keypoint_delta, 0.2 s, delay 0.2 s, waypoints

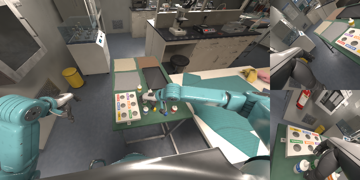R 78 518 305, 0 100 0, -82 0 58, 60, tips 15 10 124, 21 84 125, 4 84 125. L -298 408 217, 0 100 0, 14 0 -99, 96, tips 15 12 123, 21 -106 124, 4 -106 125. Base. Head -8 50. Camera 1428, 0 77 64, 100 0 0

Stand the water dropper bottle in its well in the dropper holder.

R496538500504499497497499503t500500500i500500500m500501500 B500500500 E499500
